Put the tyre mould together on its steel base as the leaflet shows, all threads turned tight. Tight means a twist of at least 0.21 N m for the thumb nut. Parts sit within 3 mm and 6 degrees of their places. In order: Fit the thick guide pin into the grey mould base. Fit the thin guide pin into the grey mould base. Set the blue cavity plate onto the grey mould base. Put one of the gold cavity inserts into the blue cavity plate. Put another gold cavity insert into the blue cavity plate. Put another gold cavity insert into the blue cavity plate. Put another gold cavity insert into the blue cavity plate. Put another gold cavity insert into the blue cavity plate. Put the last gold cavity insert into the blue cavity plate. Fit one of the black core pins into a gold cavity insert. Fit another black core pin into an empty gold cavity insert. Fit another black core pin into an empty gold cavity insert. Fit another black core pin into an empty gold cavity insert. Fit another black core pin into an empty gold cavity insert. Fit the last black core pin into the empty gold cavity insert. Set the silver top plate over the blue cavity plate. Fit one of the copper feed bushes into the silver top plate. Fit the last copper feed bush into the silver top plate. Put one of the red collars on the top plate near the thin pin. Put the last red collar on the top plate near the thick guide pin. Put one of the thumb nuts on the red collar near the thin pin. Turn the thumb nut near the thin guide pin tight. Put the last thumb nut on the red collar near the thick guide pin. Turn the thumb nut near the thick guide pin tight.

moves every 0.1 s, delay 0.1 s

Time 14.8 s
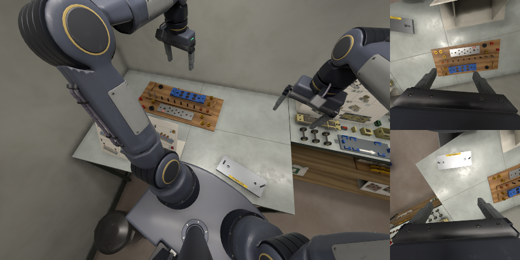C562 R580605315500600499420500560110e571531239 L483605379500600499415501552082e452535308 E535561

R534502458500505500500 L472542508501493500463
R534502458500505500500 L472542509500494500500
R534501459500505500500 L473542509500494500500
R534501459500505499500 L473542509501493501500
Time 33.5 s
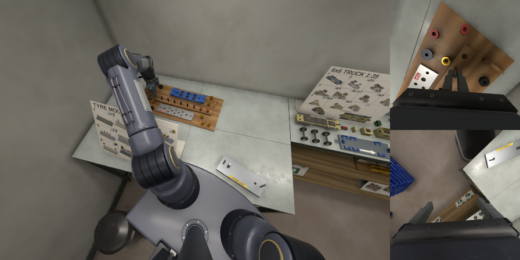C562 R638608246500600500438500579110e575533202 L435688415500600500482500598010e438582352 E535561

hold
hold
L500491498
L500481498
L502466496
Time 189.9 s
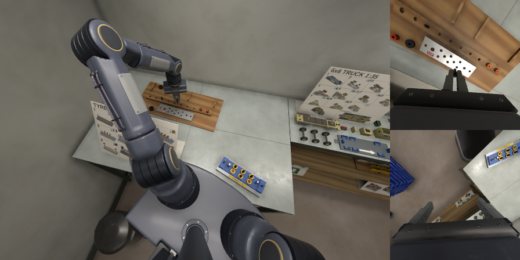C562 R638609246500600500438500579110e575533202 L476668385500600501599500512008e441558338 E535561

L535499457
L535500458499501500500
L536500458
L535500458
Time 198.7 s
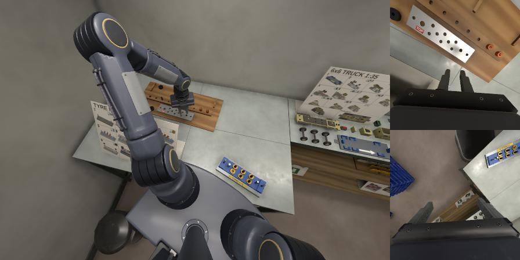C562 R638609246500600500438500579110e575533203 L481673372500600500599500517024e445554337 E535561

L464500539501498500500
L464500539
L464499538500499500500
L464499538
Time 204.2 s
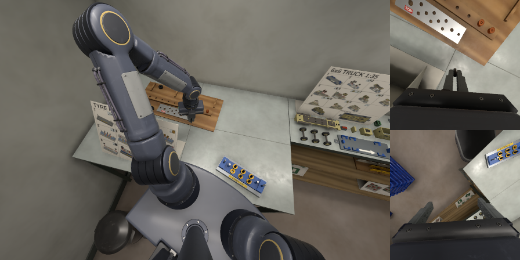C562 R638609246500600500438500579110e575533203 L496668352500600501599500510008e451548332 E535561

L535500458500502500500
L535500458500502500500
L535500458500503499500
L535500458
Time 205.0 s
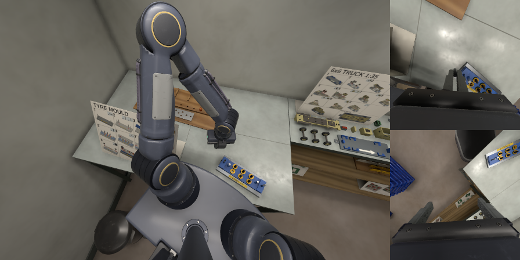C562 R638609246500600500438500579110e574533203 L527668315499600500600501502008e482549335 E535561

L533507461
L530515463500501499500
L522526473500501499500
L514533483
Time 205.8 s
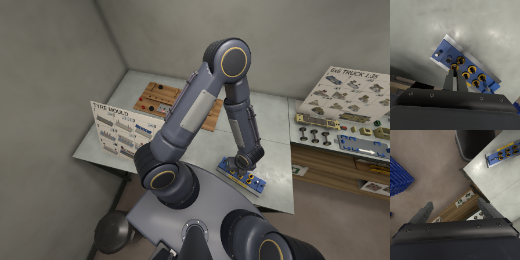C562 R638609246500600500438500579110e574533203 L545684294499600500600501500008e516562328 E535561

hold
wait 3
L498500501
hold
hold
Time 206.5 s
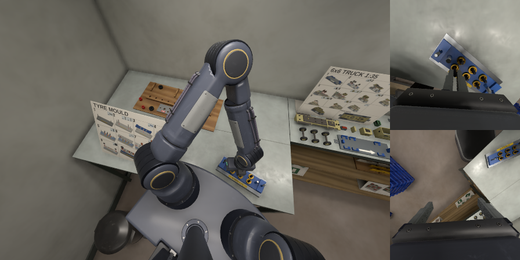C562 R638609246500600500438500579110e574533203 L545685294500600500600500500008e517562328 E535561

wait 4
L499501500
L499503501
L499504501
hold
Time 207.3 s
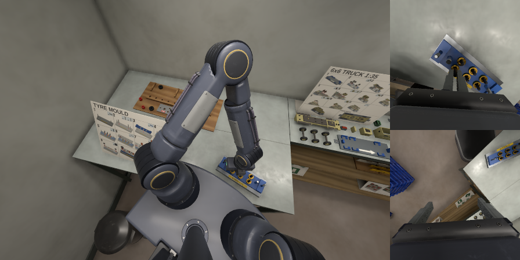C562 R638609246500600500438500579110e574533203 L545686294500600500600500500008e518562329 E535561

L499501500
L498502500
L498503500
L499503500
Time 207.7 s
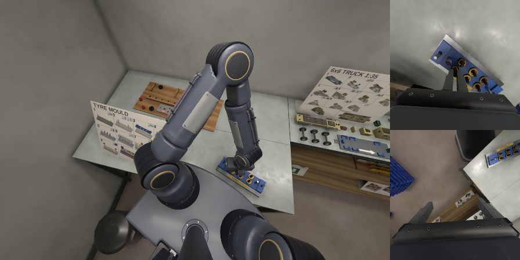C562 R638609246500600500438500579110e574533203 L545687294500600500600500500008e518563329 E535561

L499503500
L499504500
L499504499
L499503499
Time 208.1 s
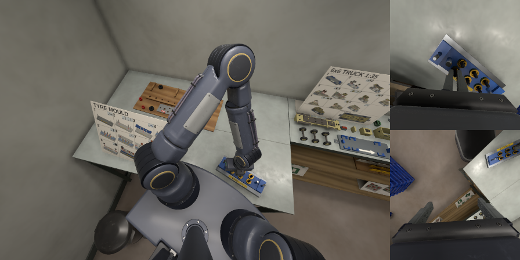C562 R638609246500600500438500579110e574533203 L545688294499600500600501500008e520564328 E535561

L499502500
hold
hold
L499500500
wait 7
L499500500500500500516
hold
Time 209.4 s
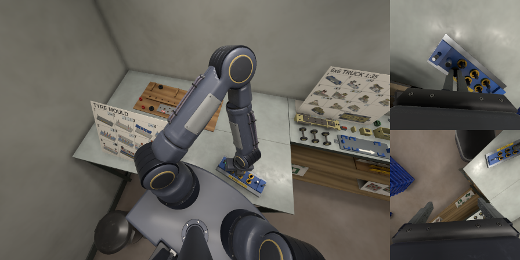C562 R638609246500600500438500579110e574533203 L545689294500600500600500500008e520565328 E535561

hold
hold
hold
hold
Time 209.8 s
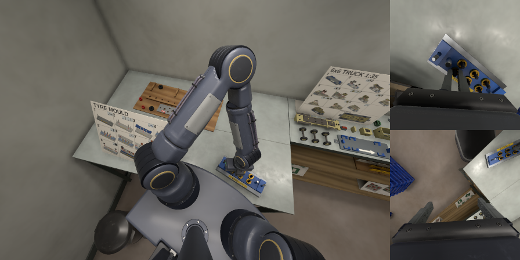C562 R638609246500600500438500579110e574533203 L545689294499600500600501500020e520565328 E535561

L499498499
L499492499
L498485501
L495475504500500499500
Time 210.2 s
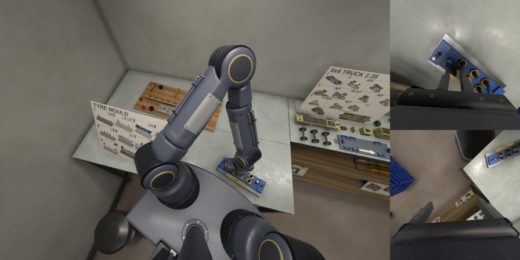C562 R638609246500600500438500579110e574533203 L545688294499600500600501500024e519564328 E535561

L491468509
L483471518500497500500
L475479527500493500500
L470489534499490500500
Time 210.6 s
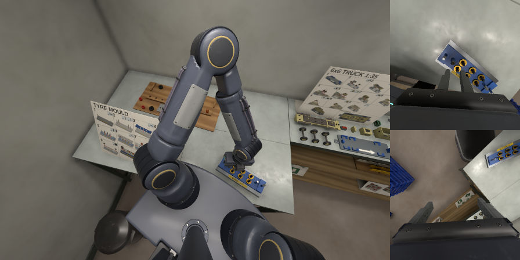C562 R638609246500600500438500579110e574533203 L541676299500600500600500502024e506556331 E535561

L467496538500487500500
L466499539500485500500
L465499539500484500500
L465499540500482501500
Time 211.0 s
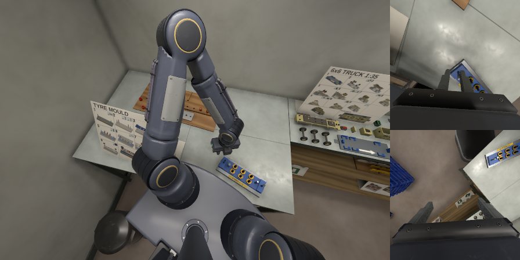C562 R638609246500600500438500579110e574533203 L528673315500600500598500520024e488551335 E535561

L465500540500482501500
L467500538500482500500
L468500537501482500500
L467499538501482500500
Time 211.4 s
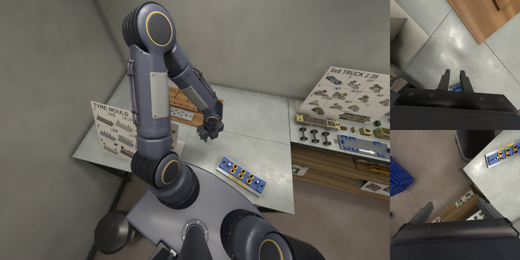C562 R638609246500600500438500579110e575533203 L514673332500600499589500545024e471549336 E535561

L468499536500482500500
L468499537500482500500
L467500538500482501500
L467500538501482501500
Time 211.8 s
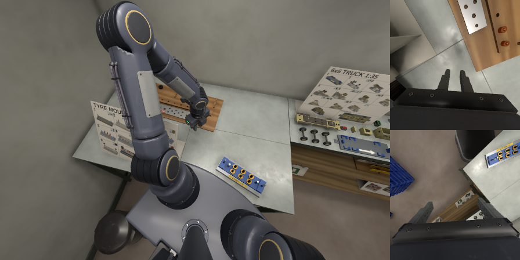C562 R638609246500600500438500579110e575533203 L500673348501600499573500568024e459549335 E535561

L467500539501483500500
L466499540500483500500
L466500539500484500500
L466501539501485500500
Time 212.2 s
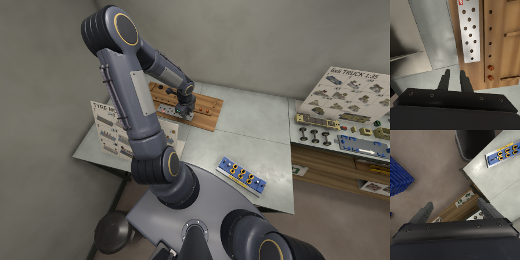C562 R638609246500600500438500579110e575533203 L486673366500600499553500585024e452551336 E535561

L467503538501487500500
L470508534500490500500
L476513527500494500500e489519514
L485515517e493517512
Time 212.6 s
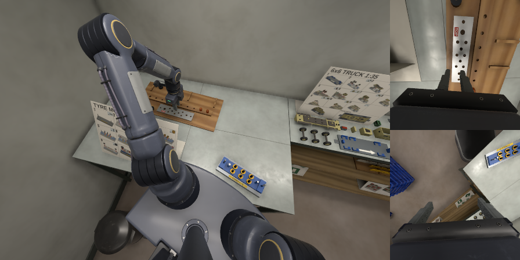C562 R638609246500600500438500579110e575533203 L472675382501600500535500594024e446557339 E535561

L494513507e498511508
L499507501
hold
L500499499
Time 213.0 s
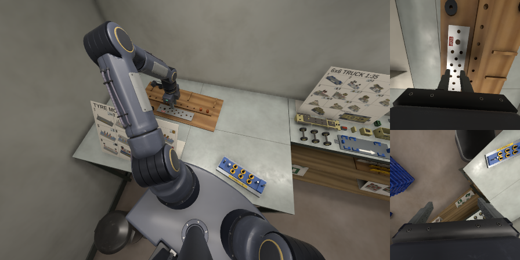C562 R638609246500600500438500579110e575533202 L468681387500600500533500594024e444562343 E535561

hold
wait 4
L501499498
hold
hold
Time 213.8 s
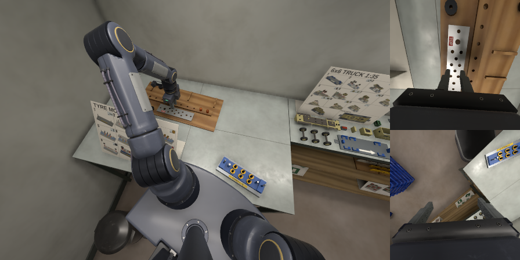C562 R638609246500600500438500579110e575533202 L468681387500600500533500594024e444562343 E535561

L500500499
L500504499
L500509499
L500517499
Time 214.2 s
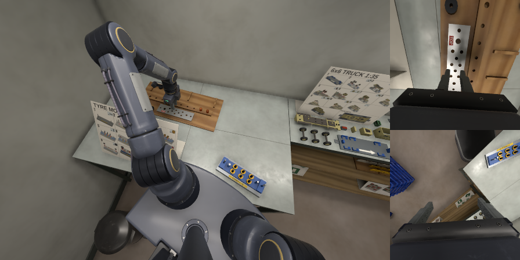C562 R638609246500600500438500579110e575533202 L468682387500600500533500594024e444562343 E535561

L500524498
L500524498
L500520499
L500513500
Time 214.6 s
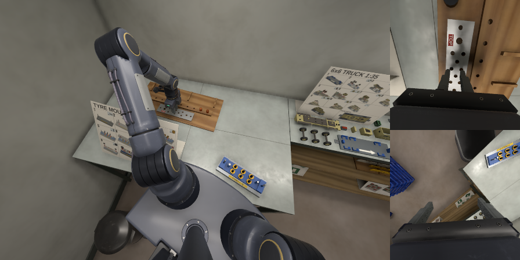C562 R638609246500600500438500579110e575533202 L468692386500600500533500594024e445568348 E535561

L500507499
L500503499
hold
hold
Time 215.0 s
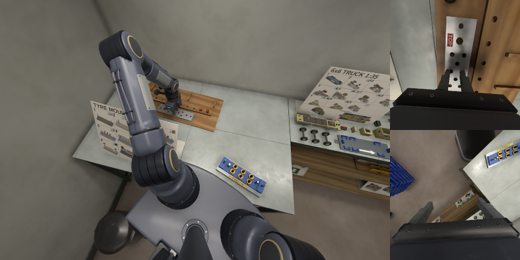C562 R638609246500600500438500579110e575533202 L468695387500600500533500594024e446571350 E535561

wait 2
L499500499
L499501499
hold
L500501499
L500501499
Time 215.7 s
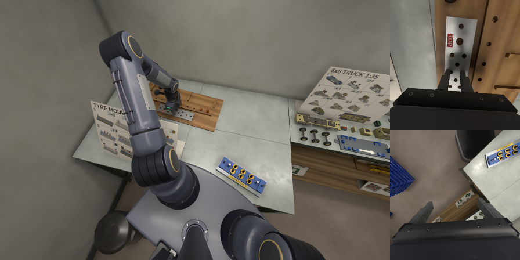C562 R638609246500600500438500579110e575533202 L468696387500600500533500594024e446571350 E535561

L500501499
L500502499
L500499499
hold
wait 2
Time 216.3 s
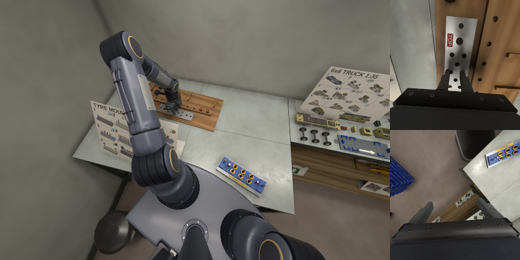C562 R638609246500600500438500579110e575533202 L468696387500600500533500594024e446571350 E535561

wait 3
L499501499
L499502499
L499503497
L498503495
L497503493
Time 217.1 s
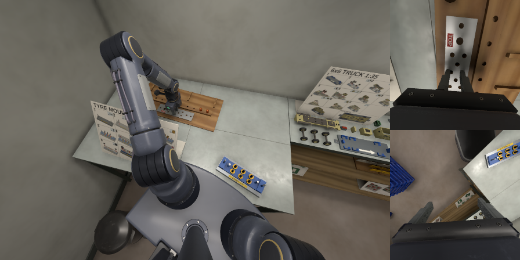C562 R638609246500600500438500579110e575533203 L468696387500600500533500594023e446571350 E535561

L497503492
L497503493
L497503494
hold
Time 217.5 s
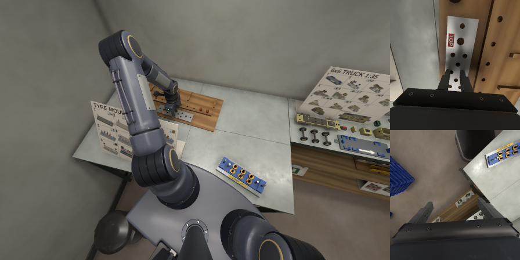C562 R638609246500600500438500579110e575533203 L468696385500600500533499594023e446570350 E535561

hold
L498503496
hold
hold
L499499498500500500540
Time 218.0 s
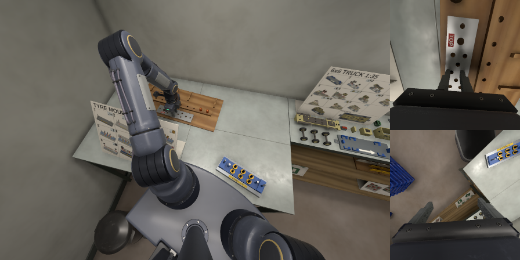C562 R638609246500600500438500579110e575533202 L467696384500600500534500594023e446570350 E535561

L498497497499500501540
L499496499500500501540
L499495500500500500540
L500494500500500500537
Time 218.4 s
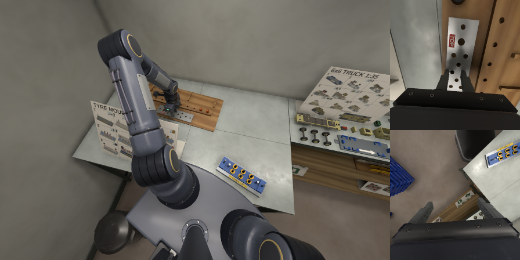C562 R638609246500600500438500579110e575533202 L467695383499600500534501594035e446569349 E535561

L499494500
L500496499
hold
hold
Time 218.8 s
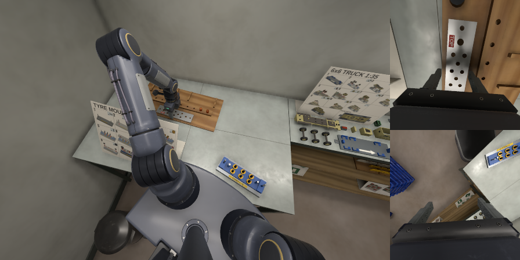C562 R638609246500600500438500579110e575533202 L467693384499600500534501594072e446568348 E535561

hold
hold
L500505501
L500510503500501499500
L500511502
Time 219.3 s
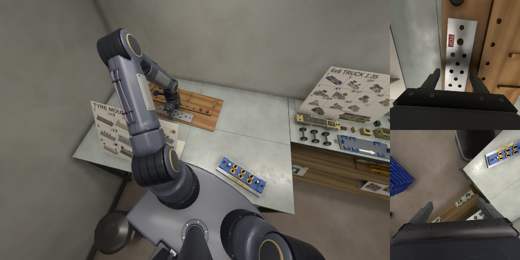C562 R638609246500600500438500579110e575533202 L467695384499600499534501594072e446569349 E535561

L500509500
L500504500501500500500
hold
hold
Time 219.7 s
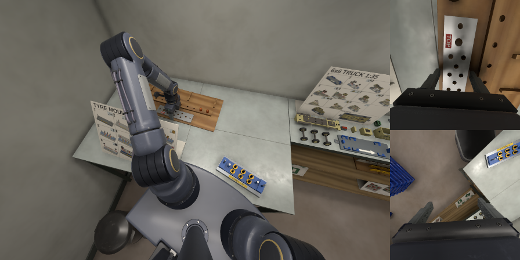C562 R638609246500600500438500579110e575533202 L467698385500600500534500594072e446572351 E535561

hold
L500500499500500500460
L500500499500500500460
L500499499500500500460
hold
L500499499500500500460
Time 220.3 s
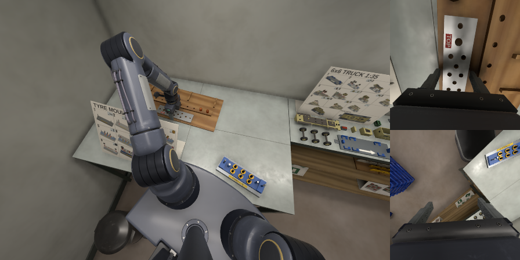C562 R638609246500600500438500579110e575533202 L467698385500600500534500594070e446572351 E535561

L500500499500500500460
L500500499500500500490
L500500499500500500490
L500500499500500500490
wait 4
L500492500
L501482499
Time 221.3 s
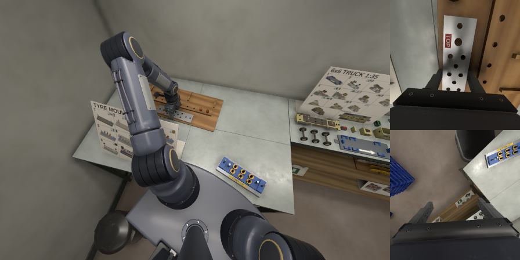C562 R638609246500600500438500579110e575533202 L467698385500600500534500594059e446572351 E535561

L503467497
L507455493
L516453487
L525460480500501500500
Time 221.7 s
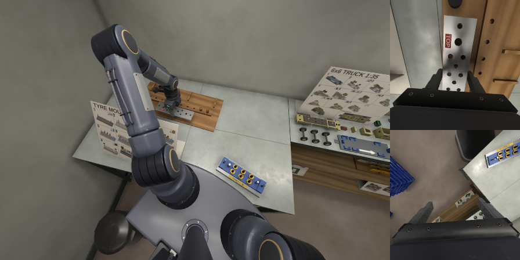C562 R638609246500600500438500579110e575533202 L469686383500600500534500594059e446563344 E535561

L534475473500502500500
L540487469500503500500
L541495466500503500500
L541498465500503499500
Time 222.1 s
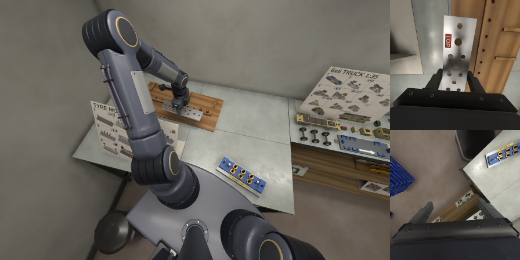C562 R638609246500600500438500579110e575533202 L483674373500600500537500593059e452553337 E535561

L542499464500503499500
L541499464500503500500
L541499462499504500500
L540498463500504500500
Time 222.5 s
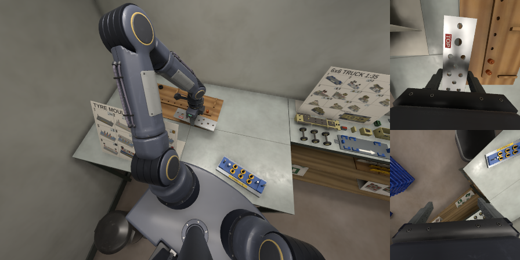C562 R638609246500600500438500579110e575533202 L501674357500600500541500591059e463550337 E535561

L540498461500504500500
L538499460500504500500
L537499460500504499500
L536498459499503499500
